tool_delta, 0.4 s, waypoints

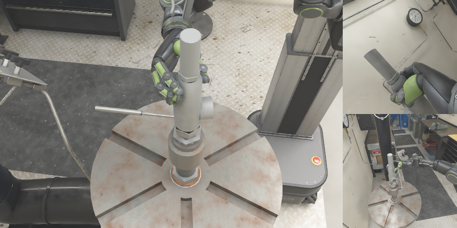R 23 482 395, 57 10 -82, -82 0 -57, 43, tips 16 20 113, 25 79 114, 6 80 114, -11 81 112, -28 81 98. Camera 868, -2 83 56, 100 2 0

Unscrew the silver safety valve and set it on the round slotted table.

R500500500550500495485t502517496i500494500m500494499r500499500l500500500
